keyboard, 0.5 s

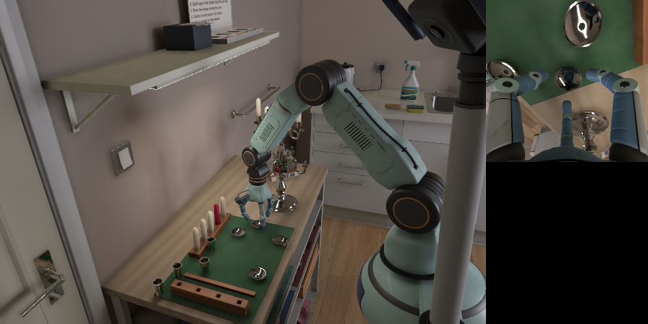R 26 728 1045, 1 100 0, -20 1 98, 67, tips 0 -42 147, 36 21 146, -36 21 146. Base. Camera 775, -2 43 90, 100 4 0

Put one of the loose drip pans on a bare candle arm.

> a1 f4 w1 x8 thumb 0 5 1 index -4 -2 0 middle 4 -3 0
